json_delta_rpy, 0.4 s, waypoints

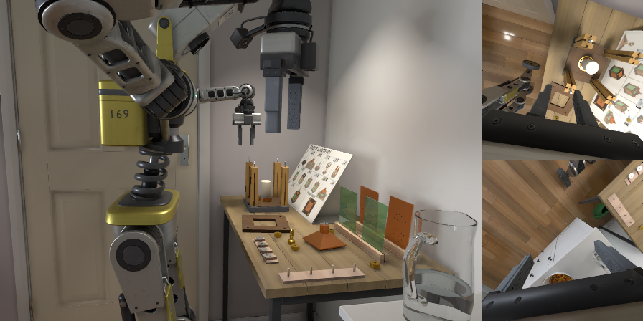R 268 -442 1182, 0 0 -100, 44 90 0, 110. L 296 455 1070, 0 0 -100, 99 13 0, 39. Base. Camera 162 -954 1199, 8 99 -14, 100 -8 2

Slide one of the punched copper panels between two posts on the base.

{"right": {"position": {"x": 0.2, "y": 0.3, "z": 0.1}, "rotation": {"roll": -0.4, "pitch": 0.1, "yaw": -0.1}}, "left": {"position": {"x": -1.1, "y": 0.8, "z": 0.1}, "rotation": {"roll": -0.6, "pitch": -0.1, "yaw": 0.0}}, "base": {"forward": 0.0, "left": 0.0, "turn_left": 9.4}}
